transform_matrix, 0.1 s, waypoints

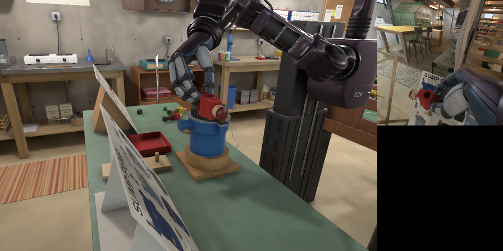R 224 -709 1145, 57 1 -82, 2 -100 0, 12, tips 12 24 104, 20 49 106, 5 49 106, -8 36 47, -18 35 43. Base. Camera 556 -908 1245, -82 44 -37, 47 88 3
matrix: 0.820 0.016 0.571 0.224 0.013 -1.000 0.010 -0.709 0.571 0.000 -0.821 1.145; gripper: 0.012; thumb: 0.012 0.024 0.104; index: 0.020 0.049 0.106; middle: 0.005 0.049 0.106; ring: -0.008 0.036 0.047; little: -0.018 0.035 0.043
base: 0.000 0.000 0.000

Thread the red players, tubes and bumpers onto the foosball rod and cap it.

matrix: 0.819 0.017 0.573 0.224 0.013 -1.000 0.010 -0.709 0.573 0.000 -0.819 1.145; gripper: 0.001; thumb: 0.015 0.047 0.096; index: 0.018 0.038 0.102; middle: 0.004 0.038 0.100; ring: -0.008 0.034 0.049
base: -0.042 0.000 -0.032
